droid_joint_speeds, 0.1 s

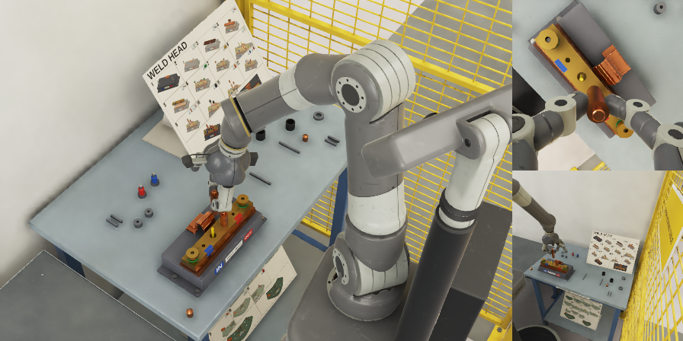R joints 46 6 25 134 4 36 9, 459 -108 207, 23 9 -97, 63 -77 8, 12, tips 0 -20 175, 30 94 176, 0 15 177, -30 95 176. Torso joints 830. Camera -69 748 1446, 29 -59 -75, -89 -45 0

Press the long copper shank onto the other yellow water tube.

[-0.06, 0.14, 0.05, 0.12, 0.13, -0.29, -0.06, 1.00, 0.000, 0.000, 0.000, 0.000, 0.000, 0.000, 0.000, 0.000, 0.000, 0.000, 0.000, 0.000, 0.000]
